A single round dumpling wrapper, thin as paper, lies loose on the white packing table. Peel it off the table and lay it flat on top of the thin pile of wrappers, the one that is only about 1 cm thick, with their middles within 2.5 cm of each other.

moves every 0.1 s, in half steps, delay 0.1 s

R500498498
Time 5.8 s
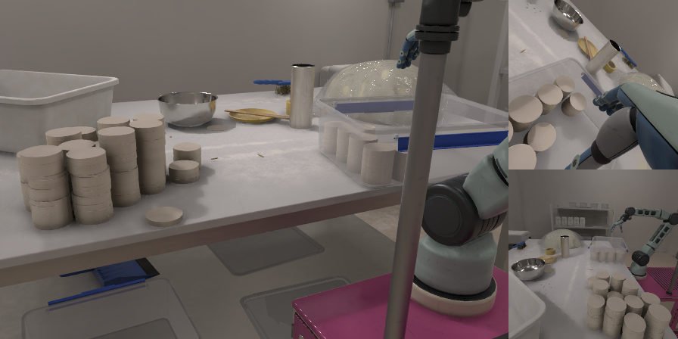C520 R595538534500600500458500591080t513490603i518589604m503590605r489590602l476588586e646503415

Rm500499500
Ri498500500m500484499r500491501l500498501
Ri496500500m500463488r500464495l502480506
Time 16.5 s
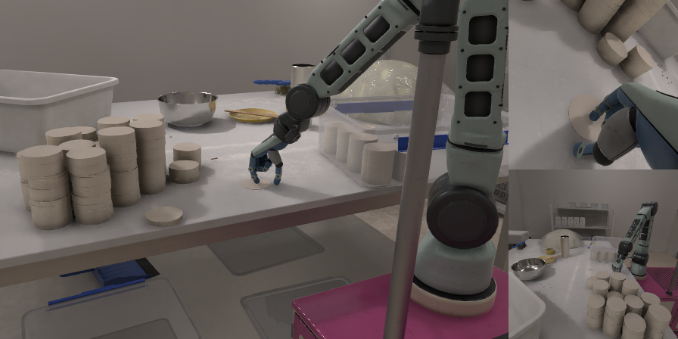C520 R507601507508600498407508536022t513515604i513562605m505536562r492534556l483533550e600483472

R485504455506508496500i501502501
R481504451506512498500
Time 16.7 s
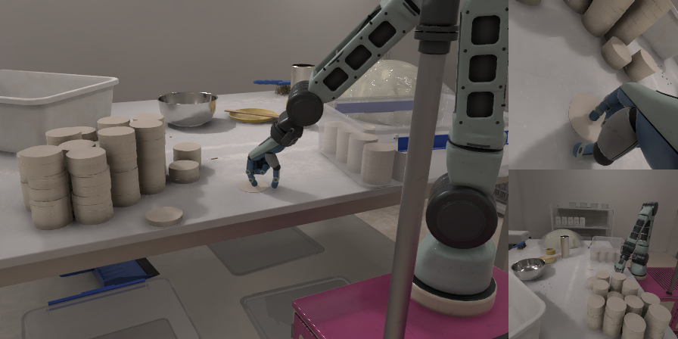C520 R505601501510600501409509539022t513515604i513562605m505536562r492534556l483533550e600483470

R476504443504518498500i500503501
R474504438504522498500i500503501
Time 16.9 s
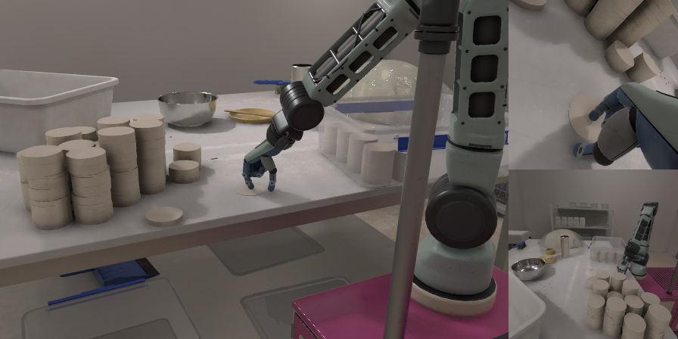C520 R503601497510599502410508544022t513515604i513563605m505536562r492534556l483533550e599483470

R472504438502526498500
R470504438500530498500i501502501
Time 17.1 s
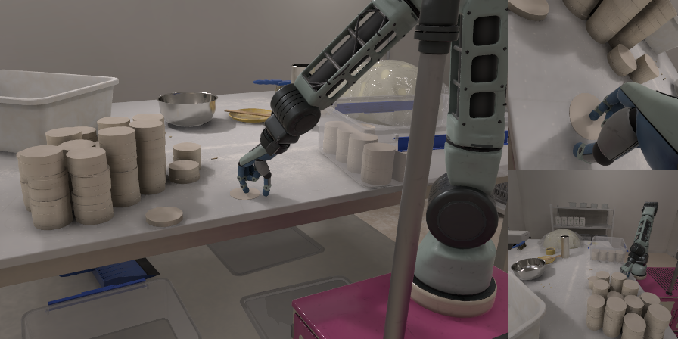C520 R500601491511599502415508552022t513515604i512564606m505536562r492534556l483533550e597483470

R470504440498532500500
R470506442496534502500i501501500
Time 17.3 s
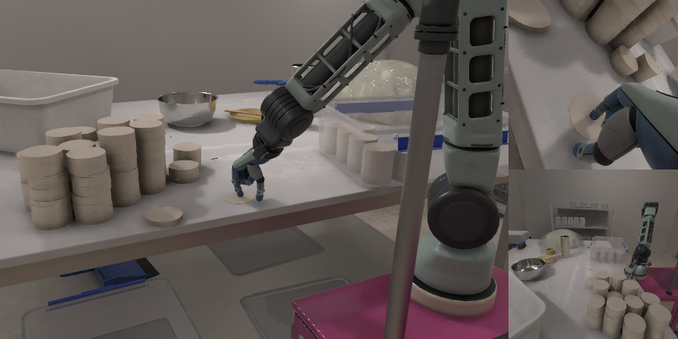C520 R497601484511599501421508561023t513515604i512565606m505536562r492534556l483533550e593483470

R472506448496536502500
R473506450496536502500
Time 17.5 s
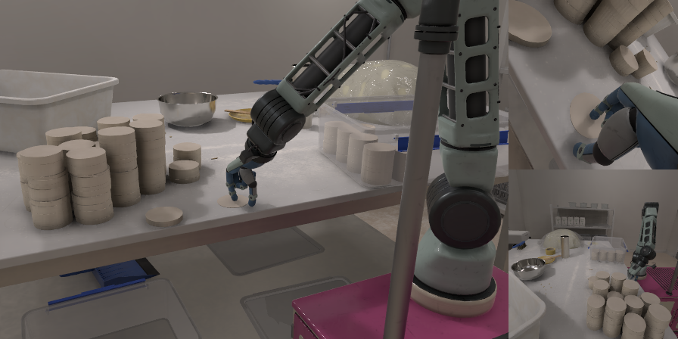C520 R494601479509600498430508571023t513515604i512566606m505536562r492534556l483533550e589484470

R473506452496536502500i501499500
R473504454496534502500
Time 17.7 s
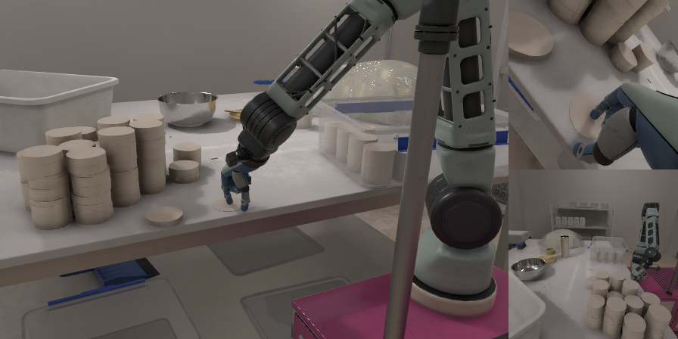C520 R491601474508600496440508580023t513515604i512566605m505536562r492534556l483533550e584485470

R475504458496532502500
R482504469496522502500i501499500
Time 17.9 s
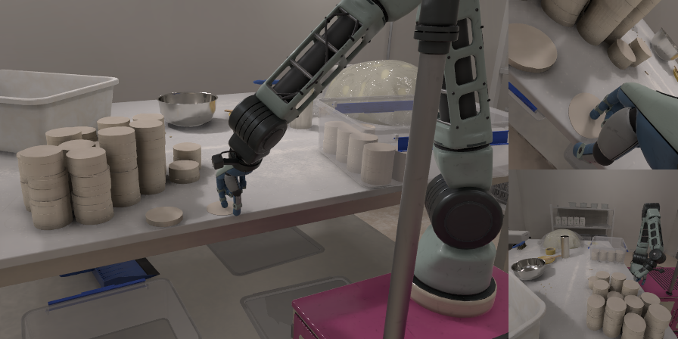C520 R487601469506600494451508587023t513515604i513565605m505536562r492534556l483533550e579486470

R493504484498510500500i501498500
hold
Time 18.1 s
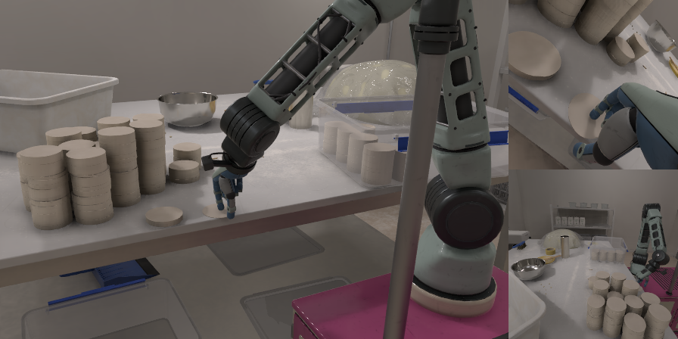C520 R486601466504600493457508590023t513515604i513565605m505536562r492534556l483533550e576486470

hold
R502504498500500500500t500499500
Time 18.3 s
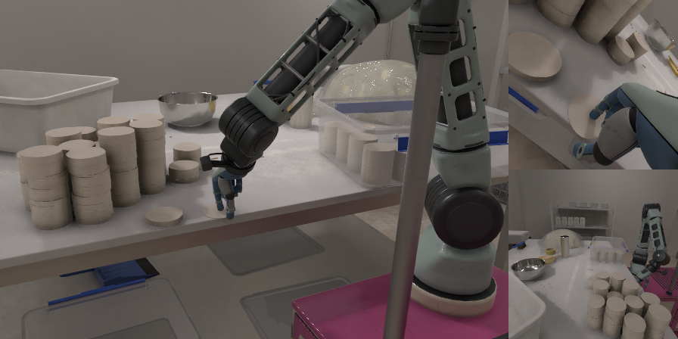C520 R486601466505600494457508590023t513515604i513565605m505536562r492534556l483533550e575487469

R502502496506500504500
R504500494515500507500
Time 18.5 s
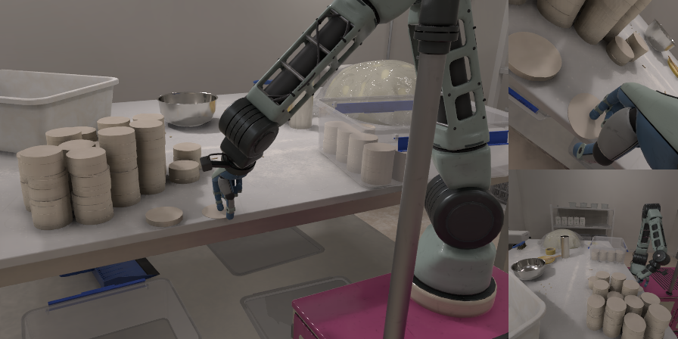C520 R486601466504600495457507590023t513515604i513564605m505536562r492534556l483533550e575487469

R504500494523500508500i500500501
R502500496529500510500i500501500
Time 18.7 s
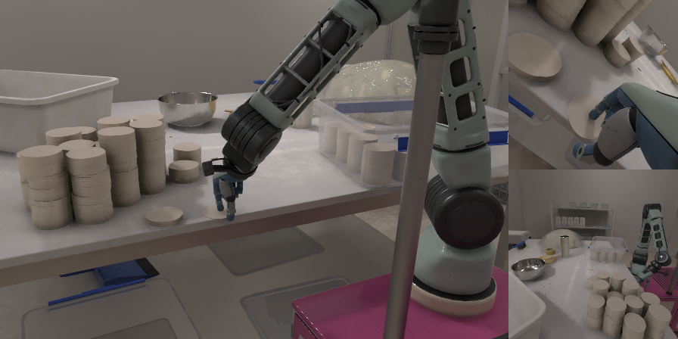C520 R486602466501600501457499590023t513514604i513564605m505536562r492534556l483533550e574487468

R500502496533500510500i499501500
R498506496533500510500
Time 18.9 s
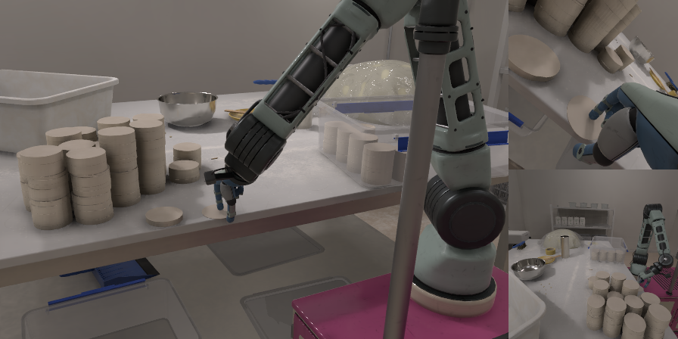C520 R486602466497599513457487590023t513514604i513564606m505536562r492534556l483533550e572487467

R496508498533502510500
R498510500535502510500
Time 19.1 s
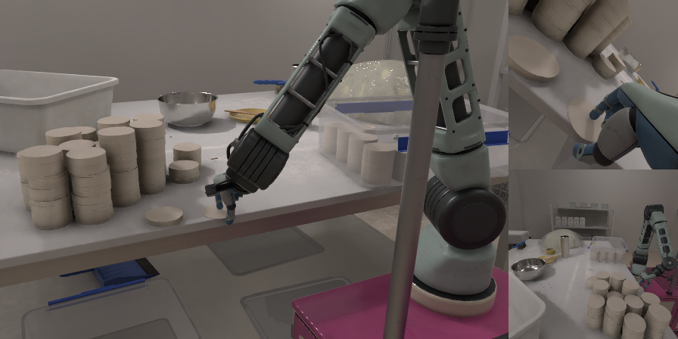C520 R485603466494597525458475587024t513514604i513565606m505536562r492534556l483533550e568489465

R498512498533502510500
R500516498531500512500
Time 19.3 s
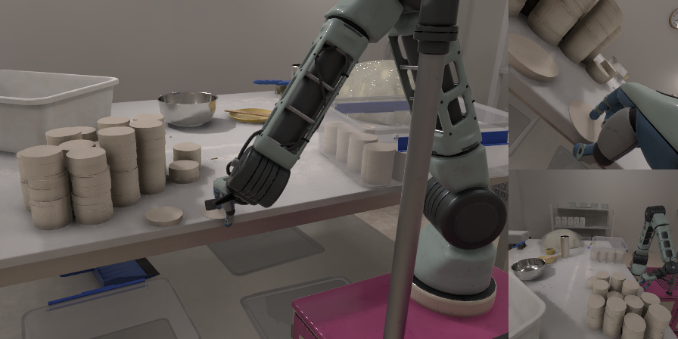C520 R485604467490592537460462583024t513514604i513565606m505536562r492534556l483533550e563491463

R502516498527500510500
R502512496521500509500i500499500
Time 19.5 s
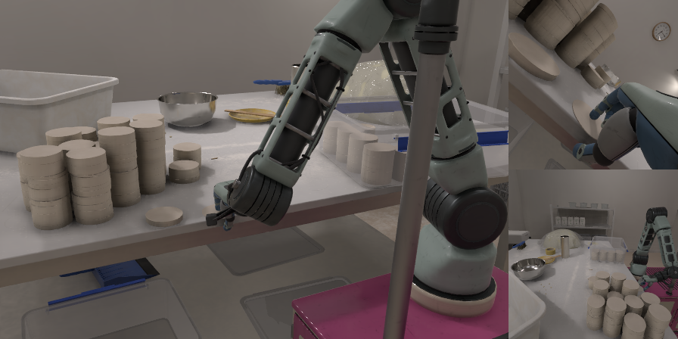C520 R484605467486587547462451579024t513514604i512566606m505536562r492534556l483533550e557494460

R502510496515500507500t500505500i501493499r500500499l500500499
R502506496510500505500t500503501i501496500
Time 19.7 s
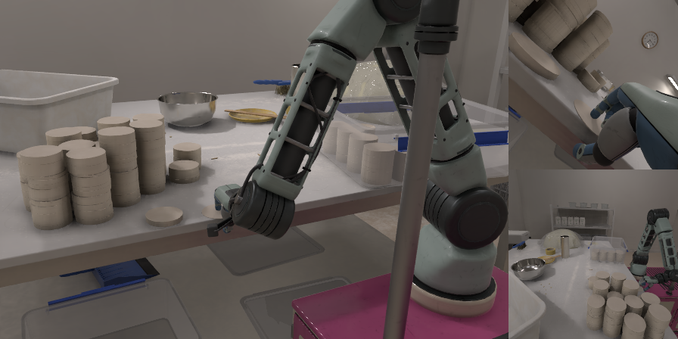C520 R484606466483583553464445575025t513514604i512568605m505536562r492534556l483533550e553496458

R504504496508500503500t500503500i501495500
R504504496508500503500t500501500i501500500
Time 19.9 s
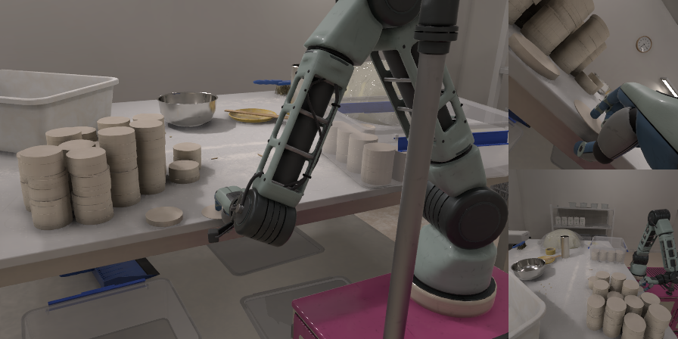C520 R484606466482580557465441573022t513517605i512567605m505536562r492534555l482533550e551497457

R504504496510502503500t500503499i500495499
R504502494510502505500t500502500i500496500
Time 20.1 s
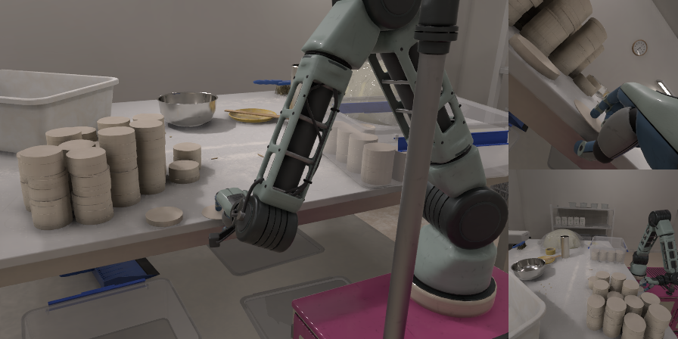C520 R485607466480577561466437570021t513518604i513568605m505536562r492534555l482533550e548499455

R504502494512500505500i500495500
R506502496512500505500t500501500i501495500
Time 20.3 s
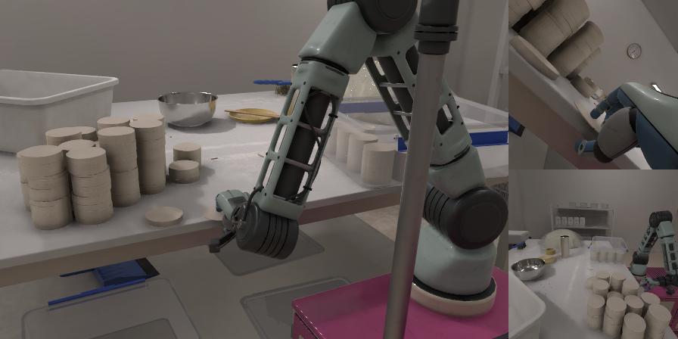C520 R485607465479575563468434568019t513519604i512566605m505536562r492534555l482533550e547499454

R506502496515500507500t500501500
R504502496517500507500t500502500i500495500
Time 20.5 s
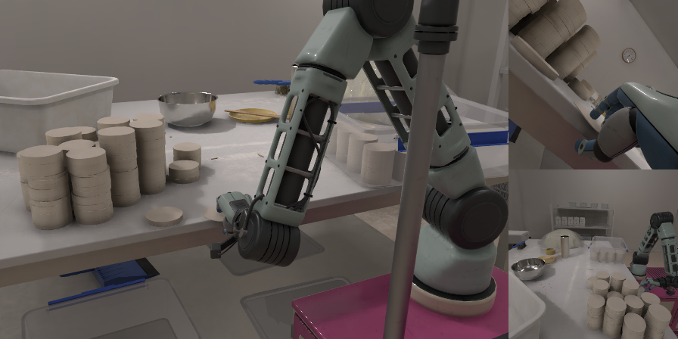C520 R485607465477571567469430564018t513520604i513565605m505536562r492534555l482533550e545501452

R504502496517500507500i500495500
R504502494515500507500t500502500
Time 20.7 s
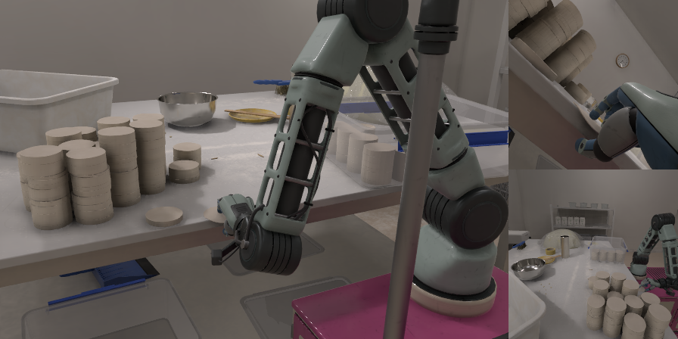C520 R485607465475566571471425559017t513521604i512564605m505536562r492534555l482533550e543503450

R504502494515502507500
R504502494515502507500i500494500e482518473
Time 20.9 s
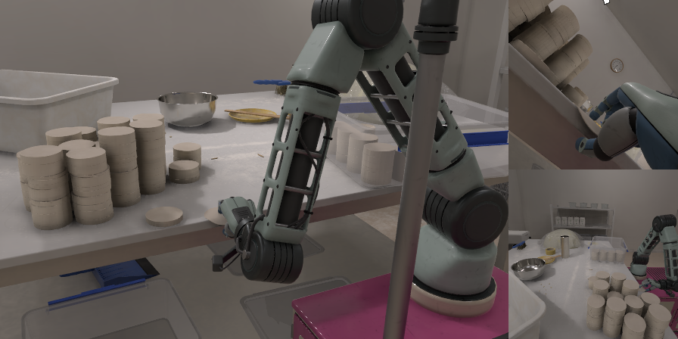C520 R485607464473561575473421555015t513522604i512563606m505536562r492534555l482533550e540505448

Ri500494500e493512478
R502500500504500502500t500502500i501495499
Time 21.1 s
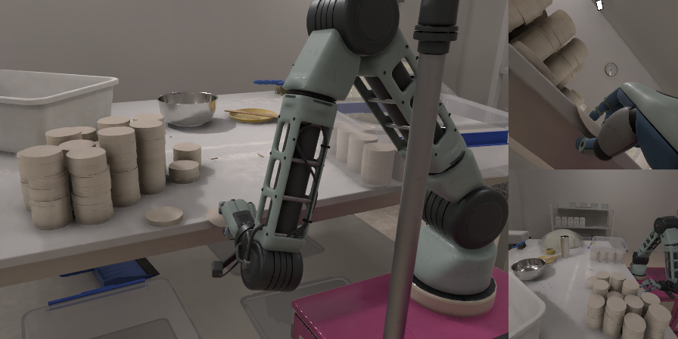C520 R486607463472556578476418551015t513522604i512563606m505536562r492534555l482533550e538507445

Rt500508499i501489498m500500498r500500499l500500499
Rt499500500i501494499m500501500r500500501l500500501
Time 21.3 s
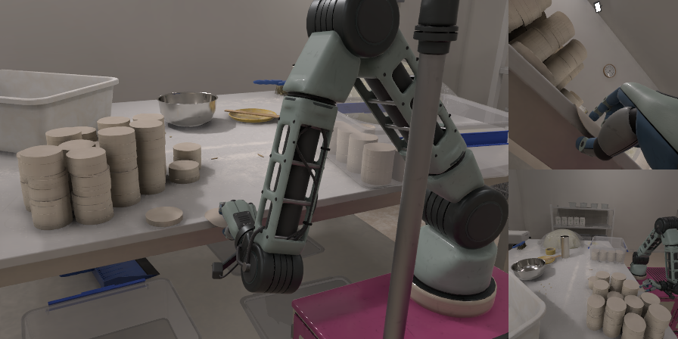C520 R486607464472555578476417550013t513523604i513562606m505536562r492534555l482533550e538508444

Rt500503499i501490498m500500499r500500499l500500499
R502500500t501505498i502486497m500500498r500500498l500500498
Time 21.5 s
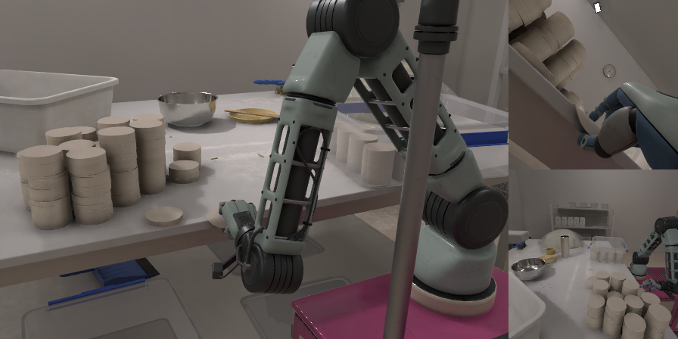C520 R486607464472555578476417550011t513526604i513562605m505537561r492534555l482533550e538508444

R502498500496500498500t500498501i500499500m500500501r500500501l500500501
R500492502492500495500t500499500i501495499m500500501r500500501l500500501
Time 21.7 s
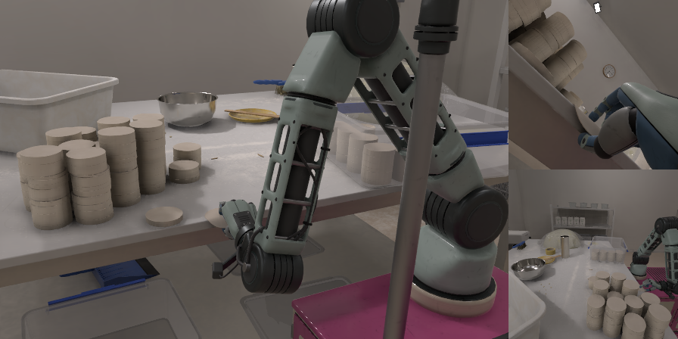C520 R486607463472555578476417550007t513528603i513560605m505537560r492534554l482533548e538508444

R500486504485500493500t499499500m500500499r500500499l500500499
R500480504483500493500
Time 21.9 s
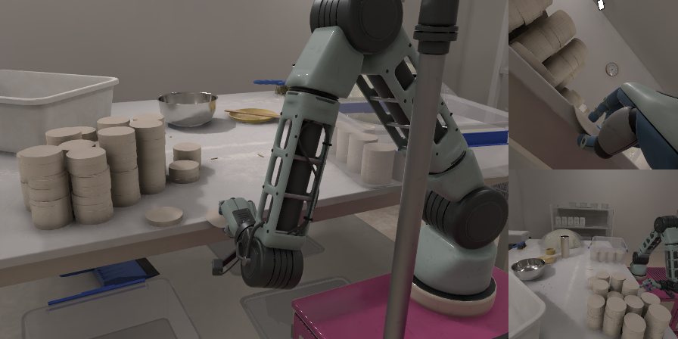C520 R486606464473559576474420553009t513526604i513559605m505537561r492534555l482533550e539506445

R502480502485500493500t500501500i500498500m500500497r500500498
R502480500488500495500m500500498r500500498l501501498
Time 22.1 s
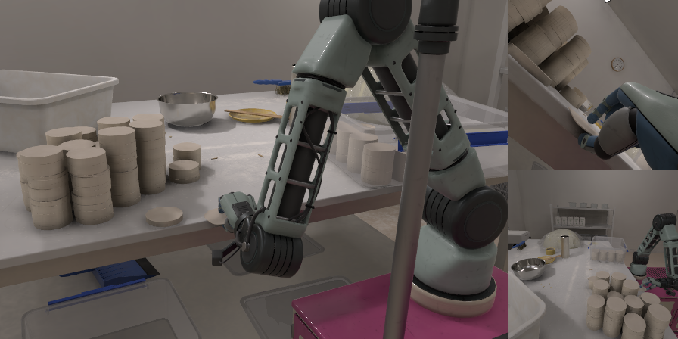C520 R486604464475564572472424558007t513527603i514556604m505537560r492534553l482533548e543503448

R502480498490500497500t500500501i499499501m500500503r500500503l501500502
Rt500500501i499498501r500500503
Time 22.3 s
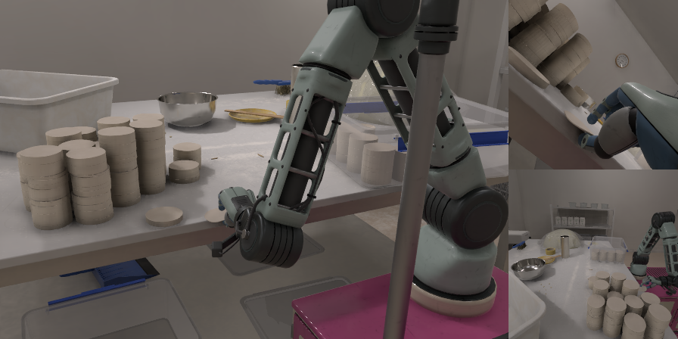C520 R486602464476568569470427562006t513527603i514556605m505537558r492534552l482533547e547500450

Ri499497501
R500498500i500499500l500500501
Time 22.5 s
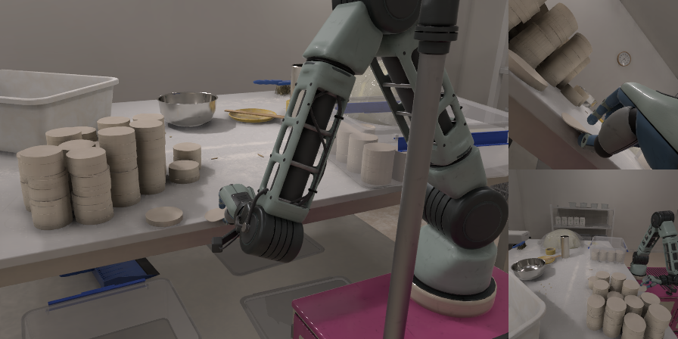C520 R486602464476569568470428563006t513527604i513555606m505536561r492534555l483533549e549499451

Rt501505499i501495498m500500499r500500499l500500499
Rt500504500i501494500m500500501r499500500l500500501
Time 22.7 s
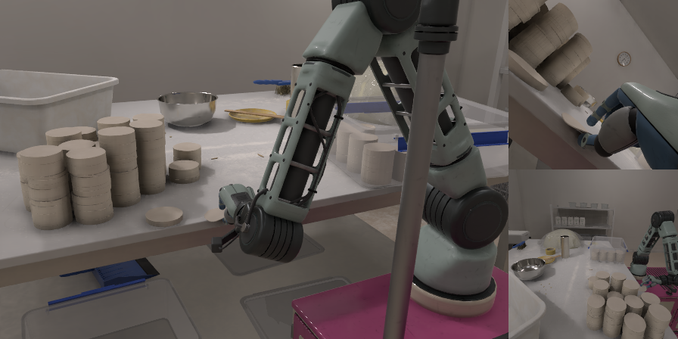C520 R486602464476569568470428563005t513527604i513553605m505537562r492534555l482533550e549499451

Ri500496500r500500501
Rt500502501i500497501m500500501r500500501l500500501
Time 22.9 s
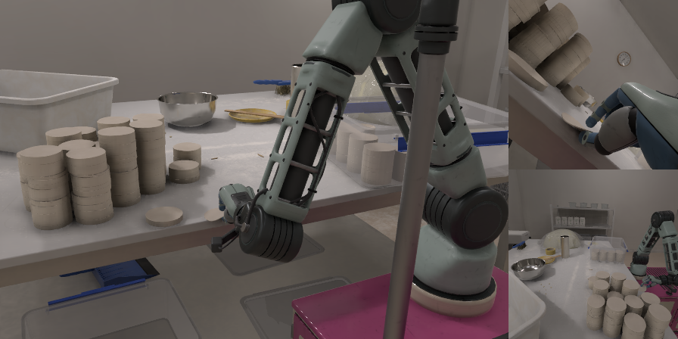C520 R486602464476569568470428563000t513530604i514550605m505536562r491534555l482533550e549499451

Rt500503500i501495500
Rt500504500
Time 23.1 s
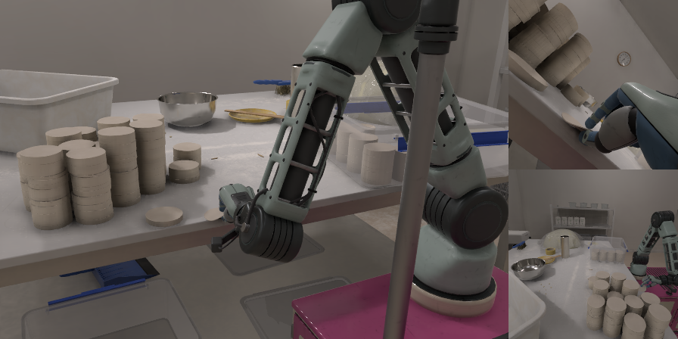C520 R486602464476569568470428563000t513531605i513548606m505536563r492534556l482533550e549499451

Rt500505500i501494499
Ri500495499
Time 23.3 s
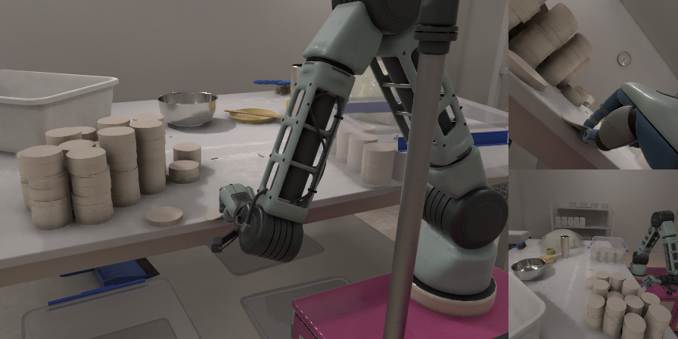C520 R486602464476569568470428562000t513533605i514546606m505536563r492534556l482533550e549499451

R500488504496500498500t499506500i500494499
R499474508492498499500t500507499i501494498
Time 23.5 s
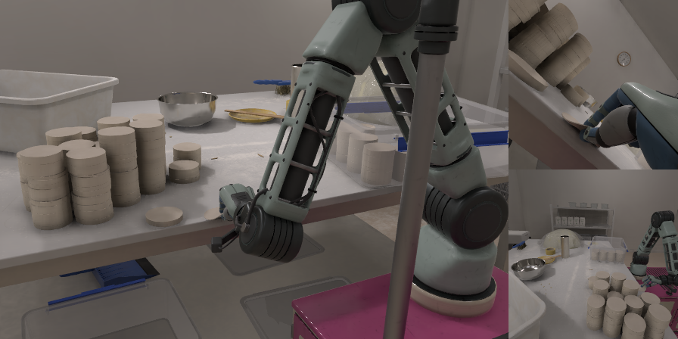C520 R486601464477569568470428563000t513534605i514545606m505536563r492534556l482533550e549499451

R495464514490498499500r500500499
R493458517488498497500t501510497i502491497m500500498r500500498l500500498
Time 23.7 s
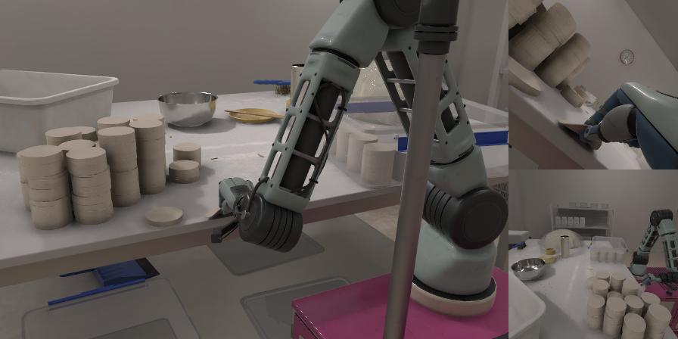C520 R485598465477572566469431565000t512534606i514545606m505536563r492534556l482533550e552497453

R490452523486498497500m500500497r500500497
R486448525486498497500
